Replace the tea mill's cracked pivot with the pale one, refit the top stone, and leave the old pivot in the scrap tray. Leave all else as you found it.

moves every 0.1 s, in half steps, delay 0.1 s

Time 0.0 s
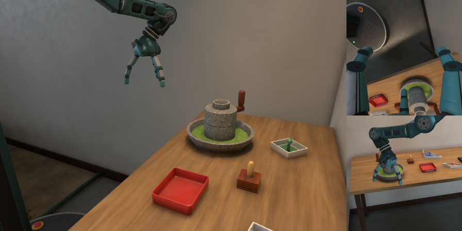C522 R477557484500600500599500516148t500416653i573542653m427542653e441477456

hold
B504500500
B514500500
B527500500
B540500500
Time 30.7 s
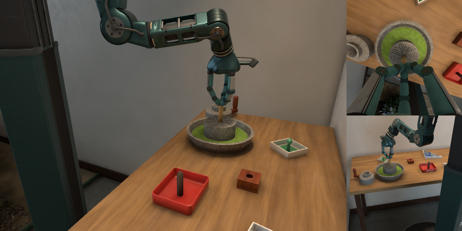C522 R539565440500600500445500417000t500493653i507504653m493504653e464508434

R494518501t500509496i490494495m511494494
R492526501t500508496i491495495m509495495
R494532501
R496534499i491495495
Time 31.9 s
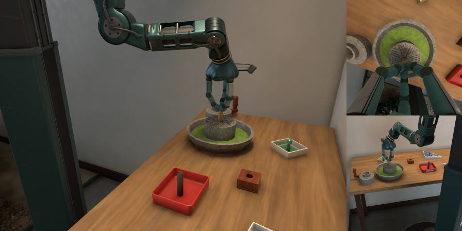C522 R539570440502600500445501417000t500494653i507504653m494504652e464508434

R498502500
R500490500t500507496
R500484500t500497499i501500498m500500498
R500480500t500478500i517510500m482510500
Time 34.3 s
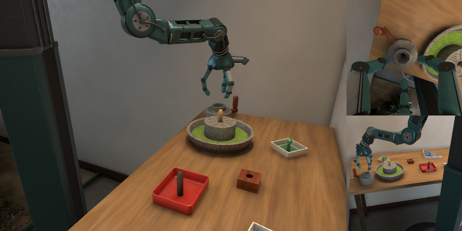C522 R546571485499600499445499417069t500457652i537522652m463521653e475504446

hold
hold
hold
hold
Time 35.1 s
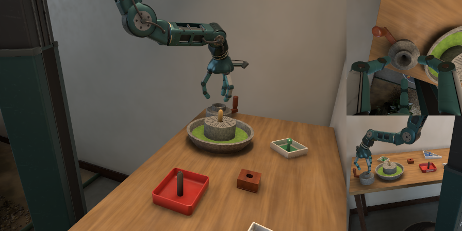C522 R546575485500600500445500417069t500457652i537522652m463521653e476504447

R502544500
R502542500t500503500i498499500m503499500
R502532500t500505500i496498500m504497500
R500520500t500505500
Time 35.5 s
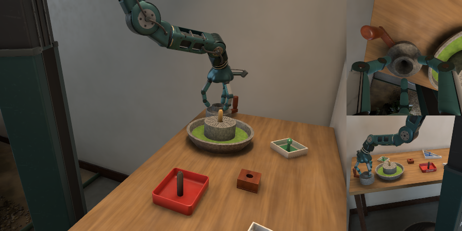C522 R546584485500600500445500417067t500459652i537521652m464521653e479503448

R500508500t500505500i496498500m505497500
R500502500t500505500i496498500m505497500
Rt500505500i496498500
Rt500499500i496498500m505497500
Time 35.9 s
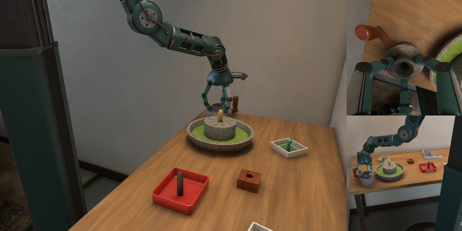C522 R546586485500600500445500417055t500464653i532519652m470517653e480502448

Rt500499500i496498500m505497500
Ri496498500m501500500
Rt500509498i492495498m509495497
Rt500523492i475486488m525485487
Rt500534485i462478476m539478475
Rt500535482i460477472m541476471
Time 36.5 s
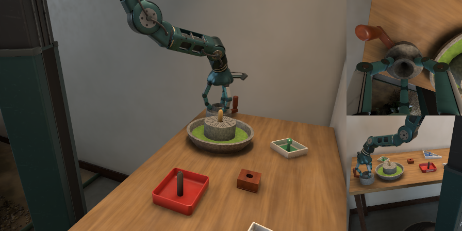C522 R546586485500600500445500417049t500466652i528516652m472516652e480502448

R500498500i460477473
R500490500t500534483
R500476500
R502452500
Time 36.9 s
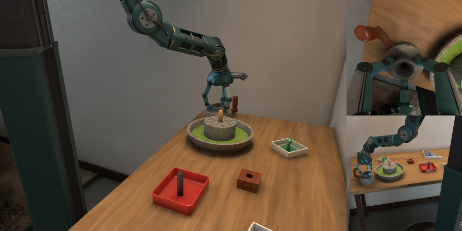C522 R546586485500600500445500417047t500467652i528516652m473516652e480502448

R504428503
R500406500
R499398496
R499398484
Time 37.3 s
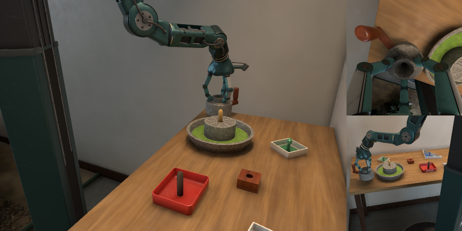C522 R546574485499600500445500417047t500467652i528516652m473516652e476504447

R495402469
R492416446
R490434423
R486458409
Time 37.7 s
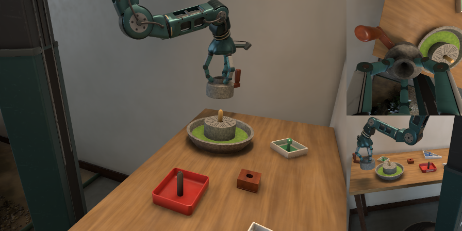C522 R545555479500600500445500417047t500467652i528516652m473516652e473505444

R485474402
R483488400
R485494402
R484502408
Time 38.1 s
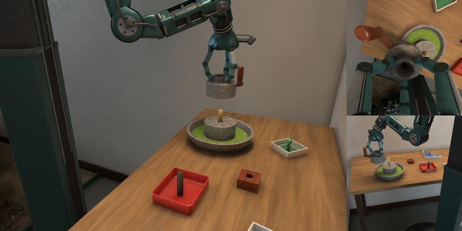C522 R542550459500600500445500417047t500467652i528516652m473516652e468507438

R485508417
R491510442
R495510469i460478473m541478472
R498504490i460478473m541478472
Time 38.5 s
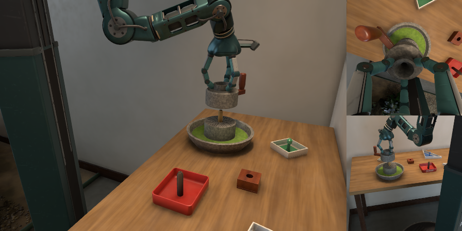C522 R539553442500600500445500417047t500467652i528516652m473516652e465508434

R498498498i460478473m541478472
Ri460478473m541478472
Ri460478473m541478472
Ri460479473m541478472
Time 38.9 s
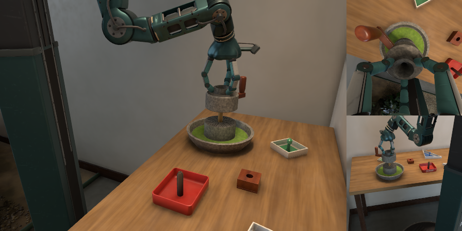C522 R539555440499600500445500417047t500467652i528516652m473516652e465508434

R498492500i460479473m541478472
Ri460479473m541478472
Ri460479473m541478472
Ri459479473m541478472
Ri459479473m541478472
R496490499i459479473m541478472
Ri459479473m541478472
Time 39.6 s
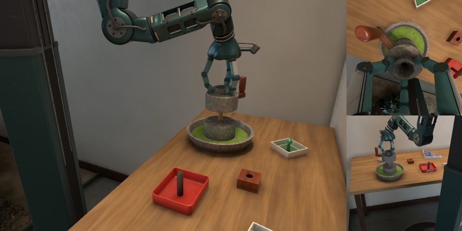C522 R539555440499600500445500417047t500467652i528516652m473516652e465508434

R498492500i459479473m541479472
Ri459479473m541479472
R500496500i459479473m541479472
R498502500i459479473m541479472
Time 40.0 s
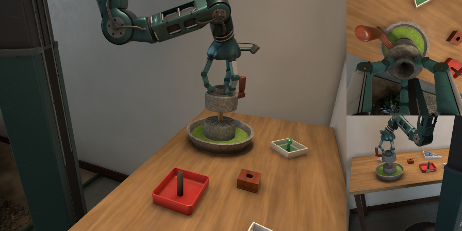C522 R539555440499600500445500417047t500467652i528516652m473516652e465508434

R498508500i459479473m541479472
R498510500i459479473m541479472
R500514500500500498500i459479473m542479472
R498522500i459479473m542479472
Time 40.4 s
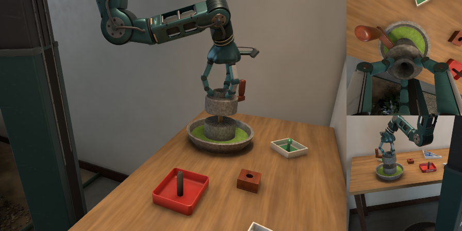C522 R539558440499600500445500417047t500467652i528516652m473516652e464508434

R498526500i459479473m542479472
R498526500i459480473m542479472
R500520500i459480473m542479472
R498512500i459480473m542479472
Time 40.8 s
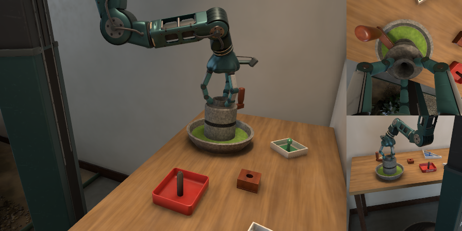C522 R539565440500600500445500417047t500467652i528516652m473516652e464508434

R500504500i459480473m542479472
Ri459480473m542479472
Ri459480473m542479472
Ri459480473m542479472
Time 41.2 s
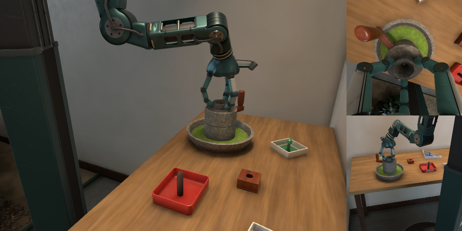C522 R539567440500600500445500417047t500467652i528516652m473516652e464508434

Ri459480473m542479472
R498502502t500518494i477489490m524489490
R498504502t500499500i499500500m501500500
Ri501500500m499500500
R500502502t500499500i501501500m499501500
R500500502t500499500i501501500m499501500
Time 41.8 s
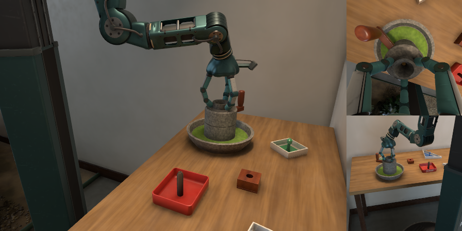C522 R539567440500600500445500417051t500465652i530517652m472516652e464508434

Rt500498500i501501500m498501500
R498498500t500491500i507504500m491505500
R498496500t500491500i510506500m488507500
R498490500i508505500m491505500
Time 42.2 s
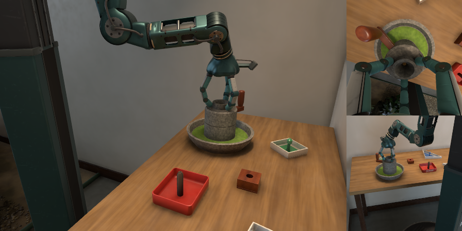C522 R539567440500600500445500416058t500462652i532519652m469518652e464508434

R500482500i504502500m496502500
R500470500
R500454500
R498448500t500494500i505503500m495503500
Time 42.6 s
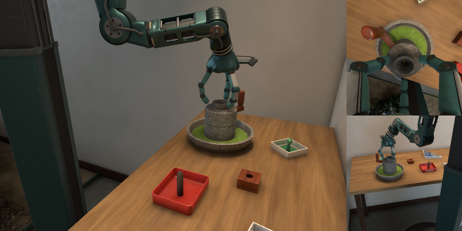C522 R539563440500600500445500416074t500455652i539523652m460523652e464508434

R494450499t500488500i510506500m491505500
R490450498t500483500i514508500m486508500
R484446500t500487500i512507500m488507500
R484448500i507504500
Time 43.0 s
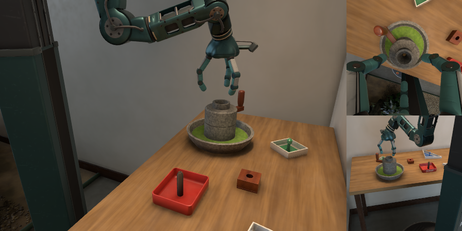C522 R538552440500600500445500416093t500444652i548528652m453527652e464508434

R488462498m497502500
R494480499
R498492500
hold
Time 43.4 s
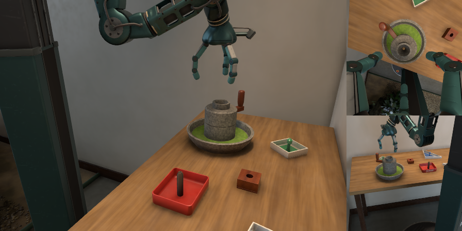C522 R535544440500600500445500417109t500437652i554531652m445532652e463508434

hold
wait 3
R502500500
hold
hold
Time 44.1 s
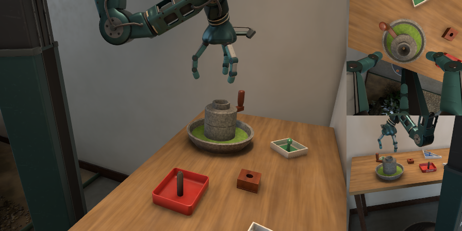C522 R535544440500600500445500417109t500437652i554531652m445532652e464508434

hold
hold
hold
hold
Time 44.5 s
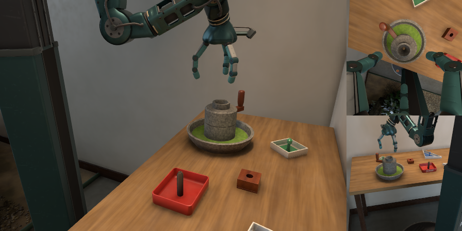C522 R535544440500600500445500417109t500437652i554531652m445532652e464508434

hold
hold
hold
hold
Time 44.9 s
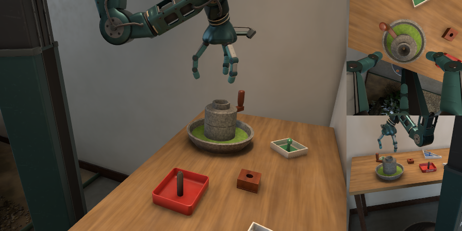C522 R535544440500600500445500417109t500437652i554531652m445532652e464508434

done
